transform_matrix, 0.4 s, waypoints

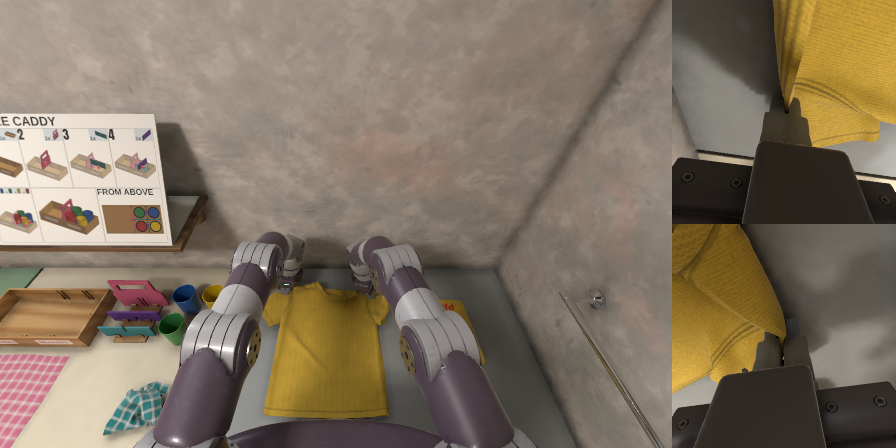R 578 -118 809, 3 -24 -97, 93 -35 11, 7. L 588 174 813, 1 21 -98, -100 0 -1, 2. Base. Camera 27 1 1667, 72 0 -70, 0 -100 0
right matrix: 0.363 0.931 0.029 0.578 0.907 -0.346 -0.241 -0.118 -0.214 0.114 -0.970 0.809; gripper: 0.007
left matrix: 0.001 -1.000 0.011 0.588 -0.979 0.001 0.205 0.174 -0.205 -0.011 -0.979 0.813; gripper: 0.002
base: 0.000 0.000 0.000

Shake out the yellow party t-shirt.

right matrix: 0.550 0.834 0.043 0.580 0.825 -0.534 -0.185 -0.124 -0.131 0.137 -0.982 0.810; gripper: 0.005
left gripper: 0.000
